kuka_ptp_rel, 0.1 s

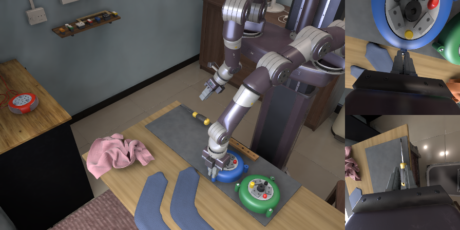R joints -18 32 68 102 -134 42 69, 285 -227 127, 30 -40 -87, -95 -6 -30, 16. L joints -13 83 12 49 0 36 17, 552 80 63, 1 0 -100, -8 100 0, 8. Torso joints 870. Base. Camera 1125 474 976, -50 -55 -67, -74 67 0

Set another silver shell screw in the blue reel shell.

R: GRIP(15.2)
L: PTP_REL {A1 -0.01, A2 -0.11, A3 0.03, A4 0.09, A5 0.00, A6 -0.01, A7 0.01}
L: GRIP(0.0)
